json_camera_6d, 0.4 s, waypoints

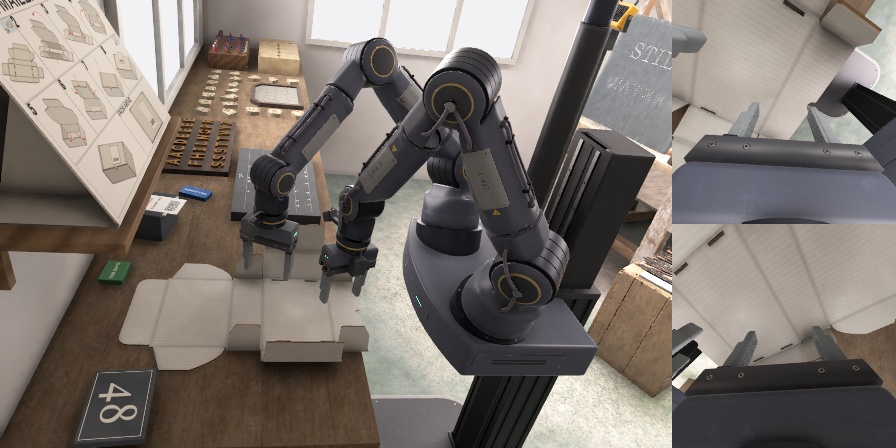R -148 96 1064, -12 85 52, -95 -26 20, 80. L 10 148 1052, -18 85 49, 86 -11 50, 70. Base. Camera 1584, 12 -85 -52
{"right": {"position": [-0.148, 0.096, 1.064], "rotation": [-0.301, 0.465, -0.832, -0.946, -0.256, 0.200], "gripper": 0.080}, "left": {"position": [0.010, 0.148, 1.052], "rotation": [-0.476, -0.514, 0.714, 0.861, -0.110, 0.496], "gripper": 0.070}, "base": [0.000, 0.000, 0.000]}

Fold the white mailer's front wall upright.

{"right": {"position": [-0.166, 0.133, 1.068], "rotation": [-0.004, 0.518, -0.855, -0.993, -0.106, -0.060], "gripper": 0.080}, "left": {"position": [0.024, 0.155, 1.095], "rotation": [-0.217, -0.533, 0.818, 0.958, 0.043, 0.282], "gripper": 0.070}, "base": [0.000, 0.000, 0.000]}
